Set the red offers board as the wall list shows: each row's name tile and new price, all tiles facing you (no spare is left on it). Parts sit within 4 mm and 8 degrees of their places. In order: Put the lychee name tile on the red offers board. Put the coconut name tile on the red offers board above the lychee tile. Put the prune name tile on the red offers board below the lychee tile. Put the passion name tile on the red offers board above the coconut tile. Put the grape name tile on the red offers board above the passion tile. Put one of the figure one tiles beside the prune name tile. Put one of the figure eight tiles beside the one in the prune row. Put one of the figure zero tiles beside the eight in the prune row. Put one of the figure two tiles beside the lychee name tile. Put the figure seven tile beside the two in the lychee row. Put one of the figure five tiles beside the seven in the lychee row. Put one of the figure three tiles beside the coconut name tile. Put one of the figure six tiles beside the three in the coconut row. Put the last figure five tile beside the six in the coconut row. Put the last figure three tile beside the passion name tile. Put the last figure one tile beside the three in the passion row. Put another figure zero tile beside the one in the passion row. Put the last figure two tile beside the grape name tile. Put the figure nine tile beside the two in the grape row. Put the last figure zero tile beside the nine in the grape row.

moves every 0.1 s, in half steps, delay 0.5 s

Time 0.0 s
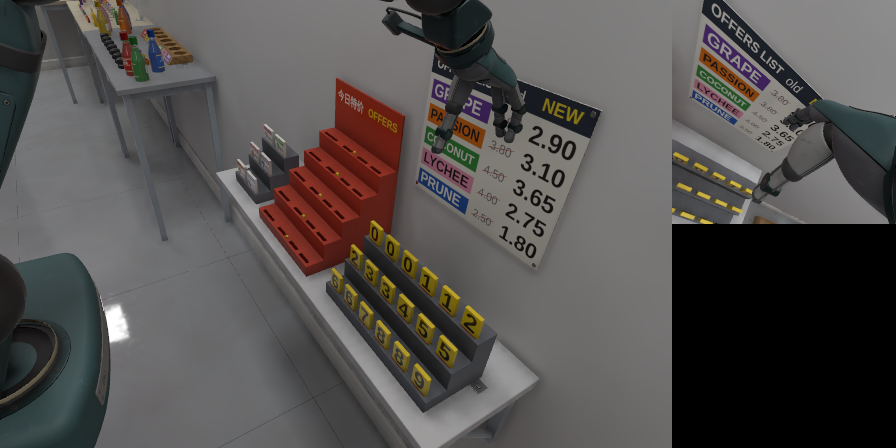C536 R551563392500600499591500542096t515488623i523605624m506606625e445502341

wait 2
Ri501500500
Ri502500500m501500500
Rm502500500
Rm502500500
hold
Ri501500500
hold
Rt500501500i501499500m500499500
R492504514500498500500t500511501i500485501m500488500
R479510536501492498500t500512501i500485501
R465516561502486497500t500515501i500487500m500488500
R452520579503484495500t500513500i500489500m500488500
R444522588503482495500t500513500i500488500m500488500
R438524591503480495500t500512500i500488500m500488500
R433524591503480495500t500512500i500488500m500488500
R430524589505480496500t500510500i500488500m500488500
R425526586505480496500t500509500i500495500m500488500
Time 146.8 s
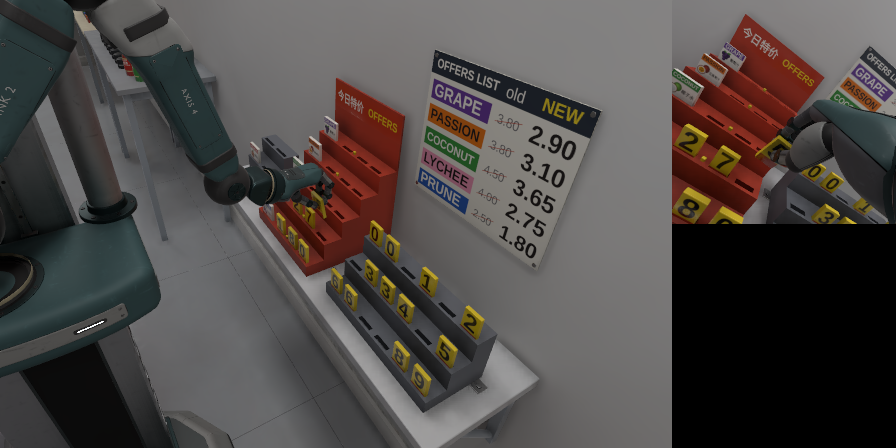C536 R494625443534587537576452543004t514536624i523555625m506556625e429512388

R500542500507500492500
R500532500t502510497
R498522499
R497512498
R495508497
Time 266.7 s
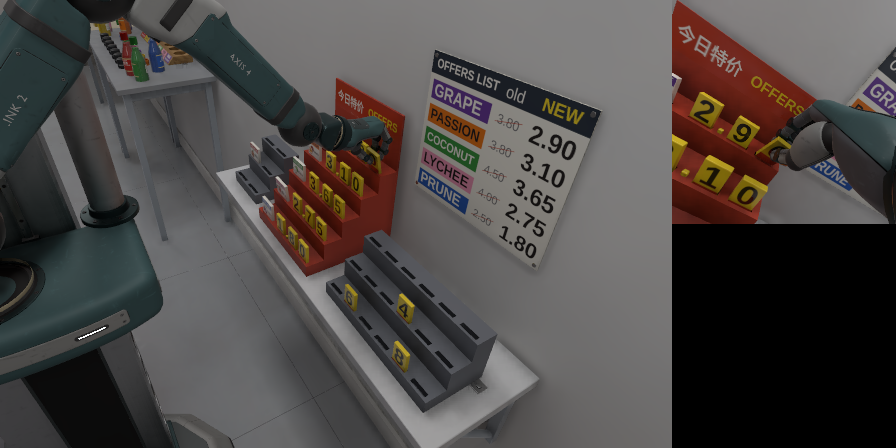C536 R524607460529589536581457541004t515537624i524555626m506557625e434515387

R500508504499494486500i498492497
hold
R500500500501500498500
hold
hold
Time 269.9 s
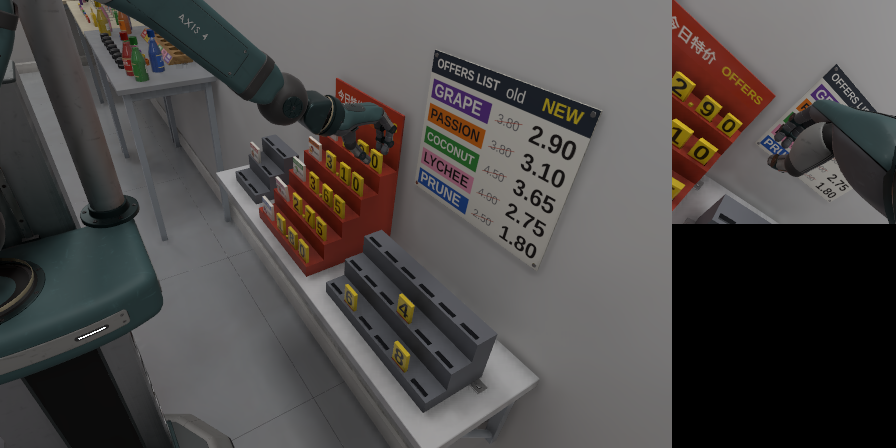C536 R521592436536591522578458546021t515529624i524565625m506565625e422502373

R450500471
R450500471
R457500475
R465500480
R478502487
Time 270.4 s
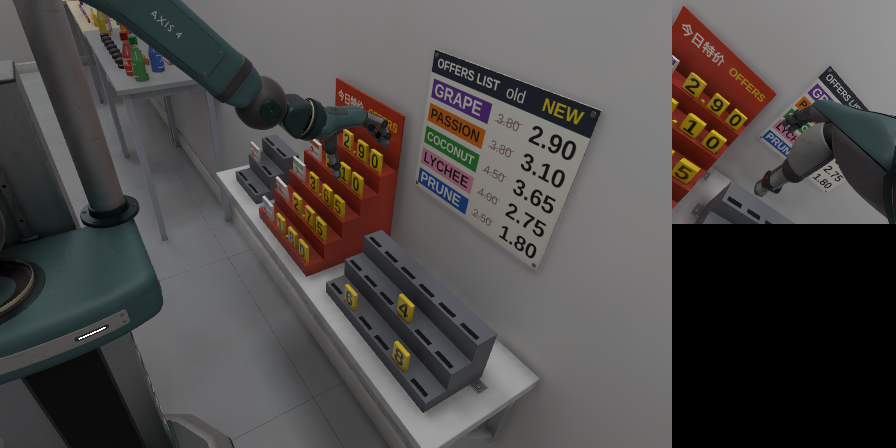C536 R513592431536591522578458546096t515492624i524603625m507603626e416499369

R490500494
hold
hold
hold
hold
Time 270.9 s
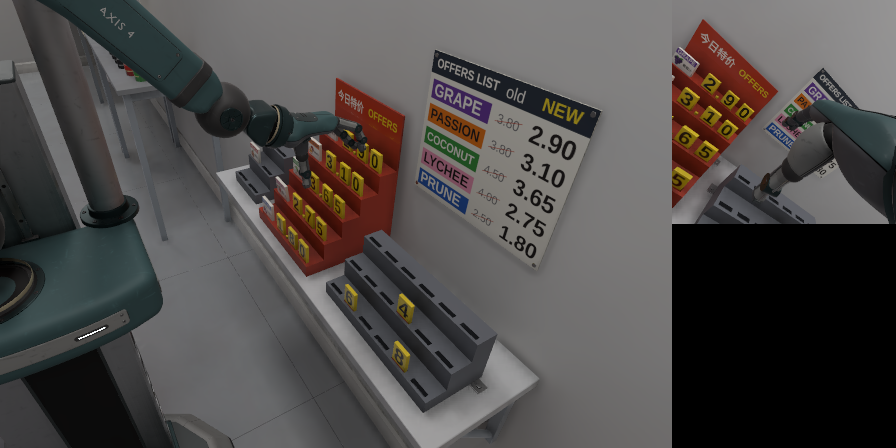C536 R501592424536591522578458546096t515488623i523602626m507606625e407495364

hold
hold
hold
hold
hold
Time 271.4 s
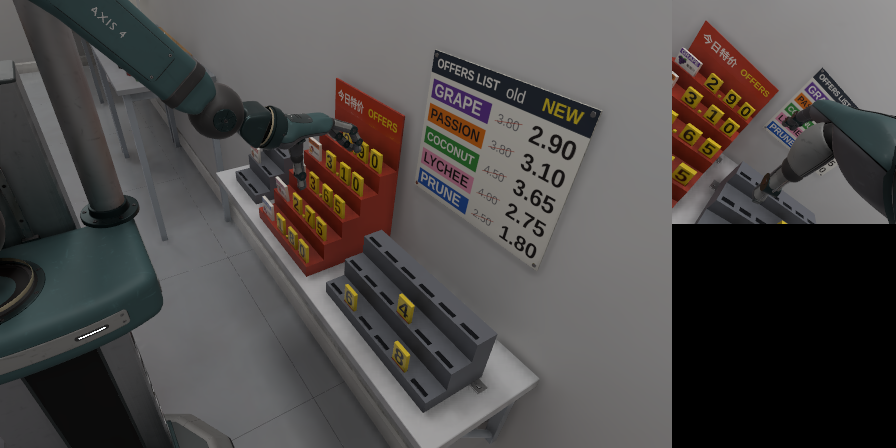C536 R500592423536591522578458546096t515488623i523601626m507606625e406495363

hold
hold
hold
hold
hold
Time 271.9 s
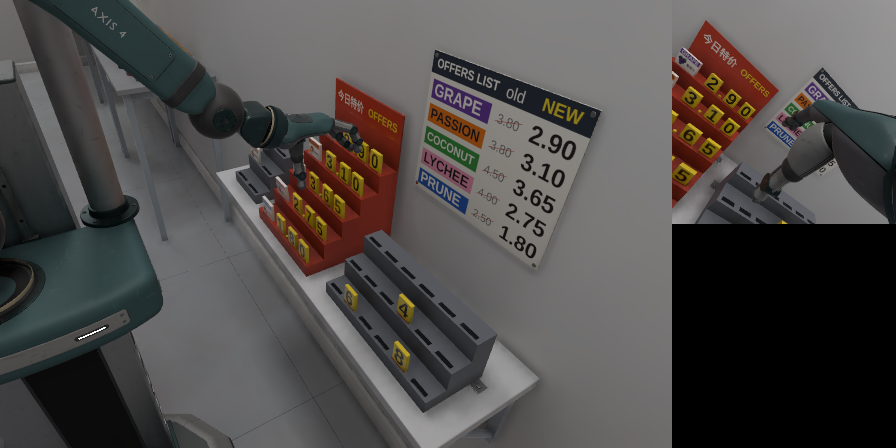C536 R500592423536591522578458546096t515488623i523601626m507606625e406495363

done
